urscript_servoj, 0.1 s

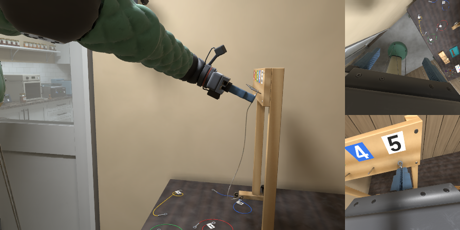R joints 74 69 -86 114 14 -83 -85, 815 -537 448, 68 -59 -42, -65 -76 1, 3. L joints 151 16 -138 112 144 -59 55, 642 11 686, 0 0 -100, 0 -100 0, 110. Torso joints 931. Camera 275 -1116 522, 45 88 -16, 89 -45 0
servoj([1.2855, 1.2061, -1.5011, 1.9906, 0.2451, -1.4561, -1.4829]) # right
rq_move(248) # right
servoj([2.6284, 0.2795, -2.4014, 1.9620, 2.5056, -1.0359, 0.9579]) # left
rq_move(0) # left
set_torso([0.931])

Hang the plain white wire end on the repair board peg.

servoj([1.2837, 1.2053, -1.5008, 1.9838, 0.2437, -1.4493, -1.4832]) # right
rq_move(255) # right
